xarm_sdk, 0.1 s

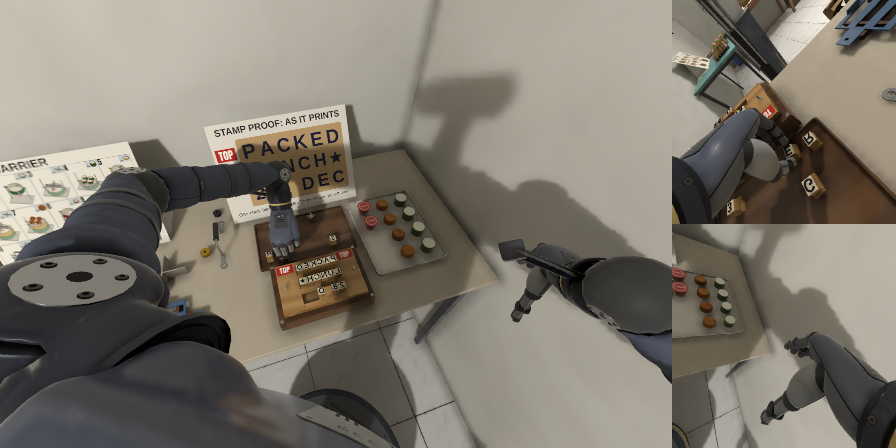R 458 -146 261, 0 0 -100, 100 0 0, 96, tips 15 -12 123, 21 106 124, 4 106 125, -13 107 122, -28 104 102. L 407 377 39, 0 0 -100, 80 60 0, 13, tips 15 -28 124, 15 -67 126, 6 -44 74, -10 -40 66, -22 -39 60. Base. Head 29 52. Camera 116 37 708, 53 30 -79, 49 -87 0
right.set_servo_cartesian([458.2, -146.3, 260.5, -179.9, 0.0, 90.0])
right.set_gripper_position(850)
right.move_thumb(14.9, -12.0, 123.1)
right.move_index(21.1, 105.7, 124.2)
right.move_middle(3.9, 106.3, 125.3)
right.move_ring(-12.5, 106.7, 121.6)
right.move_little(-28.1, 104.4, 102.2)
left.set_servo_cartesian([406.9, 376.7, 39.3, -180.0, 0.1, 126.8])
left.set_gripper_position(111)
left.move_thumb(14.8, -27.5, 124.1)
left.move_index(15.2, -66.6, 125.8)
left.move_middle(6.2, -43.5, 74.0)
left.move_ring(-10.2, -40.3, 66.1)
left.move_little(-21.7, -38.6, 59.9)
base.move(0.0, 0.0, 0.0)
head.move(29.4, 52.3)

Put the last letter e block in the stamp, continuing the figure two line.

right.set_servo_cartesian([458.1, -146.3, 260.6, -179.9, 0.0, 90.0])
left.set_servo_cartesian([407.0, 376.6, 32.8, -180.0, 0.1, 126.7])
left.move_thumb(14.9, -27.4, 124.1)
left.move_index(14.7, -65.7, 125.7)
left.move_middle(6.6, -43.8, 73.5)
left.move_ring(-10.3, -40.4, 66.2)
left.move_little(-21.4, -38.6, 60.0)
